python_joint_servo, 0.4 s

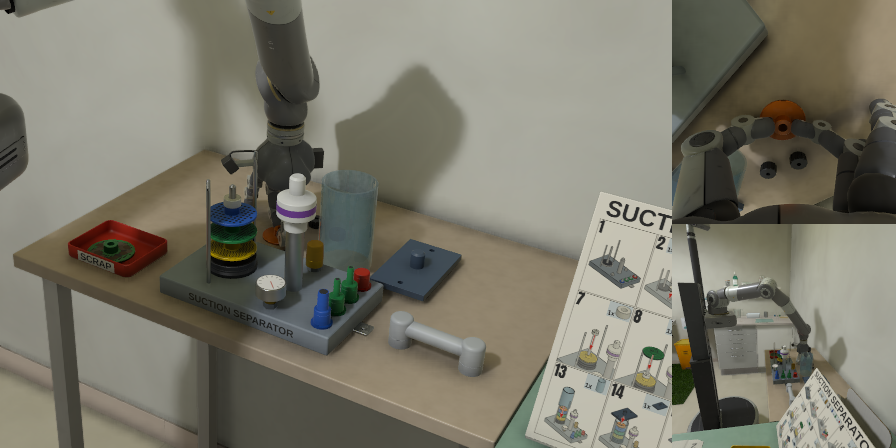R joints 46 74 30 80 -59 44 -37, 620 -262 8, 3 2 -100, 87 50 4, 19, tips 0 -23 157, 30 114 166, 0 18 160, -30 115 164. Torso joints 929. Base. Camera -741 -644 782, 86 18 -47, 24 -97 6
arm.servo_j([0.802, 1.285, 0.525, 1.401, -1.028, 0.765, -0.654])
arm.gripper.move(0.019)
arm.move_thumb(0.000, -0.023, 0.157)
arm.move_index(0.030, 0.114, 0.166)
arm.move_middle(0.000, 0.018, 0.160)
arm.move_ring(-0.030, 0.115, 0.164)
torso.move(0.929)
base.move(0.000, 0.000, 0.000)

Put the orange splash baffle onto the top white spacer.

arm.servo_j([0.816, 1.242, 0.542, 1.432, -1.026, 0.787, -0.660])
arm.gripper.move(0.003)
arm.move_thumb(0.000, -0.020, 0.156)
arm.move_index(0.030, 0.103, 0.172)
arm.move_middle(0.000, 0.014, 0.159)
arm.move_ring(-0.030, 0.104, 0.172)
